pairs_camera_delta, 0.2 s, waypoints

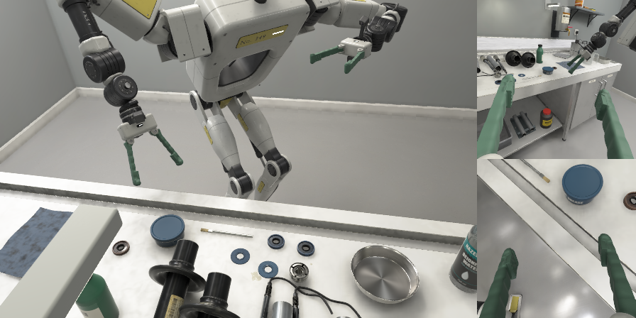R -231 36 1031, 40 91 12, -76 40 -51, 124. L 297 -313 1162, -75 48 -45, -64 -40 65, 124. Camera 1572, -5 -79 -61

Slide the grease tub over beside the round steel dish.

R: position x=+1 y=+3 z=-5 | L: position x=+0 y=+6 z=-3 rotation rx=+0.6 ry=-0.1 rz=-0.1
